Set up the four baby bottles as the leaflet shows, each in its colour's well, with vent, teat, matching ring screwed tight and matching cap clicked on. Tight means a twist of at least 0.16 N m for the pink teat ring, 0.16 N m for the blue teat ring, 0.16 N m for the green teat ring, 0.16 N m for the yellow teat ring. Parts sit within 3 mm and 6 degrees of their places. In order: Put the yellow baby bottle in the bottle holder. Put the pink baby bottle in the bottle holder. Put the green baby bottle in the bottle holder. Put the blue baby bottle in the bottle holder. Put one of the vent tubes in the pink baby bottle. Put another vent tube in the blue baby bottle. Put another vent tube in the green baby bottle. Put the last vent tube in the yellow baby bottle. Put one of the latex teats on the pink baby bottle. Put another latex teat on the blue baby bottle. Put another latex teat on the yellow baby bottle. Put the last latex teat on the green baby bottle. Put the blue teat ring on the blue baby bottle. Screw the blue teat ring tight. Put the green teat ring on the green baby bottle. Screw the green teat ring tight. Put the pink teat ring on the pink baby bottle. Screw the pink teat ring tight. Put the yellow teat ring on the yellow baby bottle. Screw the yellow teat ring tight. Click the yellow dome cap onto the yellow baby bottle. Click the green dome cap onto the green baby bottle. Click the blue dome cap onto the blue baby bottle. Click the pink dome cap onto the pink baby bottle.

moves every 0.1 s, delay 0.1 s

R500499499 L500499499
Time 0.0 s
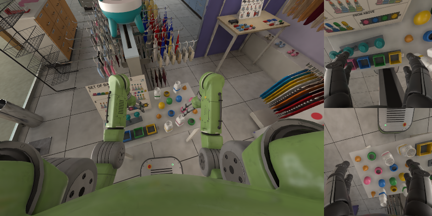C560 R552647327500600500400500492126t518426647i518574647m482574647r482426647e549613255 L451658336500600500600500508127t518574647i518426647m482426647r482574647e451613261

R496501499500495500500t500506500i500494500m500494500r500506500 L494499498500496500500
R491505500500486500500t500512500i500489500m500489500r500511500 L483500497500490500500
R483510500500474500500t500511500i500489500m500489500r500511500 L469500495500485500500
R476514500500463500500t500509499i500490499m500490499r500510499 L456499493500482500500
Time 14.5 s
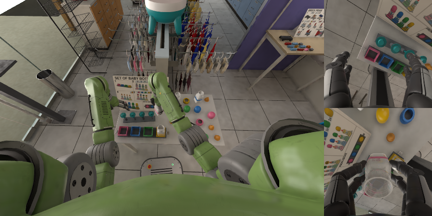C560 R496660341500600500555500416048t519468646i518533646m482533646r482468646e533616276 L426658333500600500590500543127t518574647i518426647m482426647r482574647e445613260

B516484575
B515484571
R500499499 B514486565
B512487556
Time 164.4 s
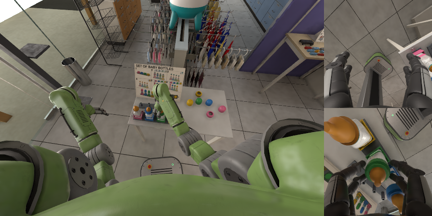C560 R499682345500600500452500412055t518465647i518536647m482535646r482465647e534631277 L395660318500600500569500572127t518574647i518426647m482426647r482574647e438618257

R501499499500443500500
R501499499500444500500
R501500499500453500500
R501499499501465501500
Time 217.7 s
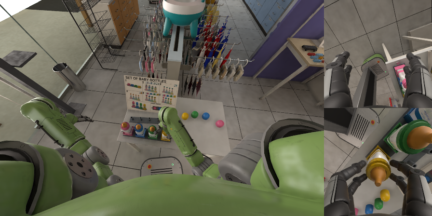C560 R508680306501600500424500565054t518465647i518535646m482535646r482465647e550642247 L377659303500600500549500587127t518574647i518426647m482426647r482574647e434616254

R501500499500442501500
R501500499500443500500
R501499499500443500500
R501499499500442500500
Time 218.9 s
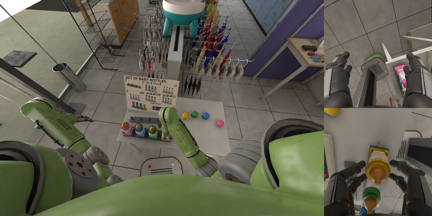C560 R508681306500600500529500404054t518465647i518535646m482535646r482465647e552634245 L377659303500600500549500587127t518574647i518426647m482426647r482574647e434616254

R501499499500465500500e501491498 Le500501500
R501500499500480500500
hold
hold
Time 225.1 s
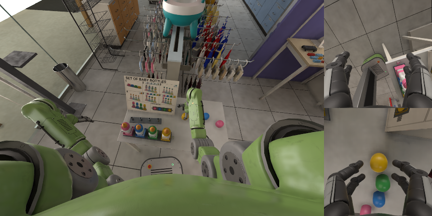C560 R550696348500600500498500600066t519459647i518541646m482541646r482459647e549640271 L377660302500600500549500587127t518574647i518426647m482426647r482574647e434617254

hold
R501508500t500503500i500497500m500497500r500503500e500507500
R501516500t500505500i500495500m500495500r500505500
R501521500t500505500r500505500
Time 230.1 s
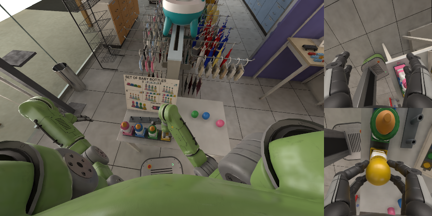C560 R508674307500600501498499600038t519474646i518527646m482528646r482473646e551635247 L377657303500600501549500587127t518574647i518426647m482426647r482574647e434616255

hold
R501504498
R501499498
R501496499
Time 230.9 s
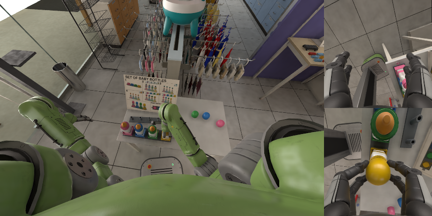C560 R508672306500600500498500600038t519474646i518528646m482528646r482473646e551634246 L377657303500600500549500587127t518574647i518426647m482426647r482574647e434616254

hold
hold
R501502499t500508498i500489497m500489497r500512497
R501504499t500500501i500499500m500499500r500501500
R501504499t500499500i500501500m500501500r500499500
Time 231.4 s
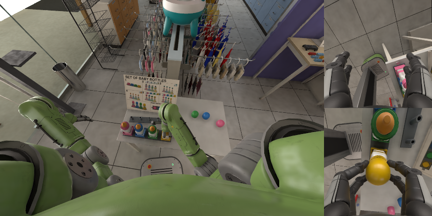C560 R508673306500600500498500600039t520473646i518528646m482528646r482472646e551634246 L377657303500600500549500587127t518574647i518426647m482426647r482574647e434616254

R501503499t500499500i500501500m500501500r500499500
Rt500498499i500502500m500502500r500499500
Rt500498500i500502500m500502500r500498500
Rt499494500i500505500m500505500r500494500
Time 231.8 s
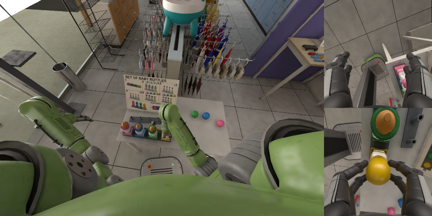C560 R508674306500600500498500600045t520470646i518531646m482531646r482470646e551635246 L377657303500600500549500587127t518574647i518426647m482426647r482574647e434616254

Ri500505500m500505500r500495500
Ri500503500
R500498499t500497500i500503500r500497500
R500489499t500493500i500507500m500506500r500493500
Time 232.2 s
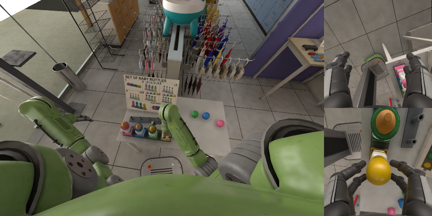C560 R508674306500600500498500600054t519465646i518535646m482536646r482465646e551635246 L377657303500600500549500587127t518574647i518426647m482426647r482574647e434616254

R502478501
R507467506
R513459513
R523462524
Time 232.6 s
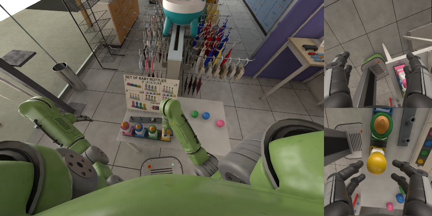C560 R511661309500600500498500600066t519459646i518541646m482541646r482459646e549626248 L377657303500600500549500587127t518574647i518426647m482426647r482574647e434616255

R534471535i500500501m500501501
R542484540e496472516 Le500501500
R545492541
R547498540
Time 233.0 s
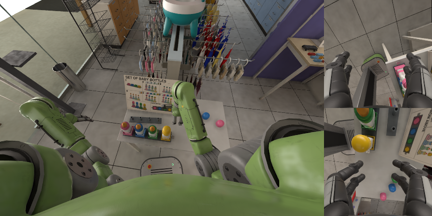C560 R527654326499600499498501600067t519459646i518542647m482542647r482459646e547616256 L377659303500600501549500587127t518574647i518426647m482426647r482574647e434618255

R550503538
R551507535
R551513532
R550521528
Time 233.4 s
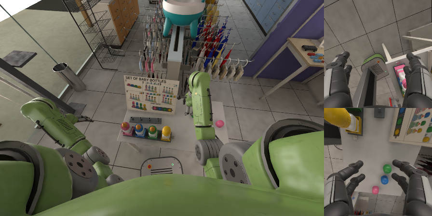C560 R549657341499600499498501600067t519459646i518541647m482542647r482459646e549617267 L377659303500600501549500587127t518574647i518426647m482426647r482574647e434618254

R548530525e511513520
R541540520e511514516
R534547516
R524550511
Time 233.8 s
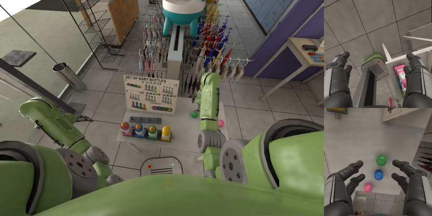C560 R566672350499600498498502600067t519459646i518541647m482542647r482459646e554621275 L377657302500600500549500587127t518574647i518426647m482426647r482574647e433617254

R515549506
R507543502
R503534501
R501522501
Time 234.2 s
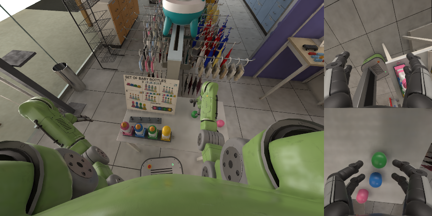C560 R571690352500600499498501600067t519459646i518541647m482542647r482459646e555627277 L377657302500600500549500587127t518574647i518426647m482426647r482574647e433617254

R500511500
R499504500
hold
hold
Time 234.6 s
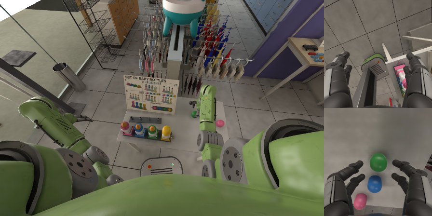C560 R571693352500600500498500600067t519459646i518541647m482542647r482459646e555628277 L377657302500600500549500587127t518574647i518426647m482426647r482574647e433617254

hold
R500508499t500503501i500497500m500497500r500503501
R501516499t500505501i500495500m500495500r500505501
R501522499t500505500r500505500
R500523499501500500500t500505500i500495500m500495500r500505500
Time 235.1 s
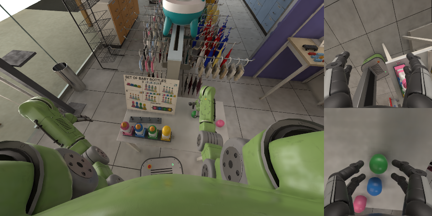C560 R571698352500600500498500600060t519462647i518538647m482539647r482462647e555630277 L377657302500600500549500587127t518574647i518426647m482426647r482574647e433617254

R500520499t500505500i500495500m500495500r500505500
R500515499t500505500i500495500m500495500r500505500
R501508500t500505500i500495500m500495500r500505500
R500502499t500506500i500494500m500494500r500505500
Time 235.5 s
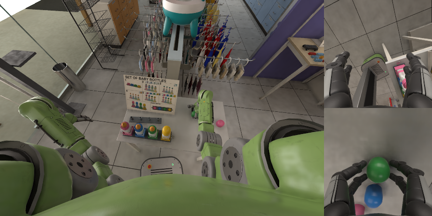C560 R571706352500600500498500600049t519468647i518533647m482533647r482468647e555632277 L377657302500600500549500587127t518574647i518426647m482426647r482574647e433617254

Rt500505500i500494500m500494500r500506500
Rt500501500i500499500m500499500r500506500
Rt500504498i500493498m500493498r500506498
Rt500511497i500484496m500484496r500514496
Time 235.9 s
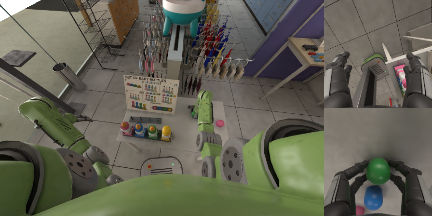C560 R571706352500600501498499600043t519471647i518531647m482531647r482471647e555632277 L377657302500600500549500587127t518574647i518426647m482426647r482574647e433617254

R501498500t500517495i500475492m500475492r500522492
R500490500t500517495i500475492m500475492r500524492
R499478499500499500500i500477492
R498464498500498500500i500479493
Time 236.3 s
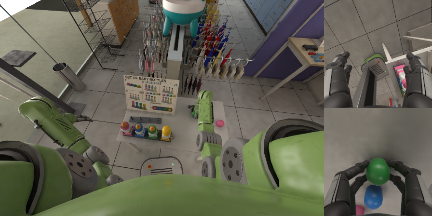C560 R571702352500600501497499600034t520475646i518526646m482528646r482472646e555631276 L377657302500600500549500587127t518574647i518426647m482426647r482574647e433617254

R496454496499498500500
R491447494499497500500t499513496i500481494r500524492
R485445492499497500500
R479446489499497500500
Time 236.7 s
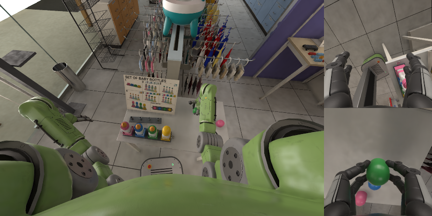C560 R568683350500600501494499600032t520476646i518524645m482528646r482472646e553626274 L377657302500600500549500587127t518574647i518426647m482426647r482574647e433617254

R472449486499497500500
R466456482499497501500
R460462479499498501500
R454470477499498500500
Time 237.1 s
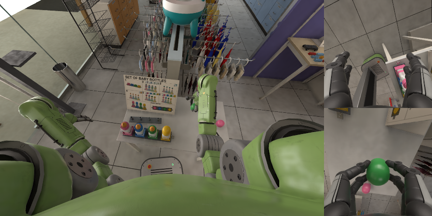C560 R553661343500600502489498599031t519477646i518524645m482528646r482472646e550620268 L377657302500600500549500587127t518574647i518426647m482426647r482574647e433617254

R451477475498497500500
R449484474498497501500e492488484
R448489473499497501500
R447494473499497501500
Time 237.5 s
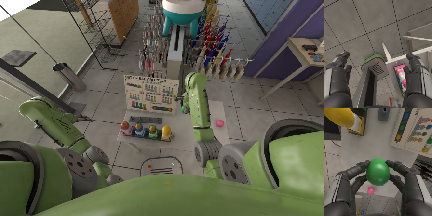C560 R534654334501600501486499599031t519477646i518524645m482528646r482472646e546616261 L377658303500600500549500587127t518574647i518426647m482426647r482574647e434617254

R446497472499497501500
R447499472499497501500
R447500472499497501500
R447502472e491501500
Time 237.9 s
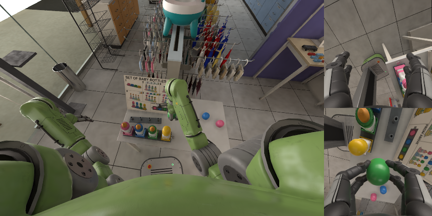C560 R511653322501600501481500598031t519478646i518524646m482528646r482473646e544618258 L377658303500600500549500587127t518574647i518426647m482426647r482574647e434617255

R448505473500498501500e489501501
R453513476500498501500e489504501
R461522479500498501500
R475527486
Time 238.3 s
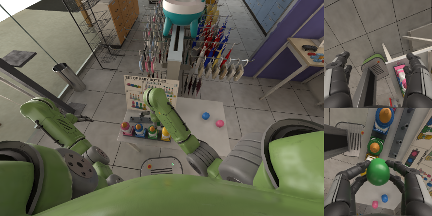C560 R490657312501600501478500598032t519477646i518525646m482528646r482472646e539619259 L377658303500600500549500587127t518574647i518426647m482426647r482574647e434617255

R488526493500499501500
R496519496
R500510498
R501504499
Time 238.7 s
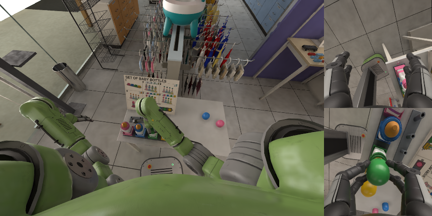C560 R484667309501600500477500597033t520476646i518525646m482528646r482472646e538625258 L377658303500600500549500587127t518574647i518426647m482426647r482574647e434617254

R501501499500500501500
hold
Ri501480494m501477492r501524492
hold
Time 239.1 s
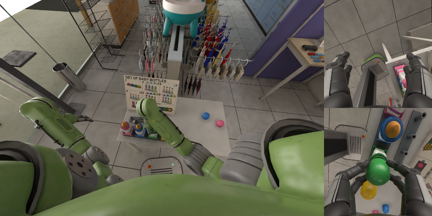C560 R484667309500600500477500597034t520476646i518526646m482529646r482472646e539625258 L377658303500600500549500587127t518574647i518426647m482426647r482574647e434617255

Ri501480494m501476492r501524492
Ri501480493m501476492r501524492
R502499499t498513495i501480493m501476492r501524492
Ri501480493m501476492r501524492
Ri501480493m501476492r501524492
Ri502480494m502476492r502524492
Ri502480494m502476492r502524492
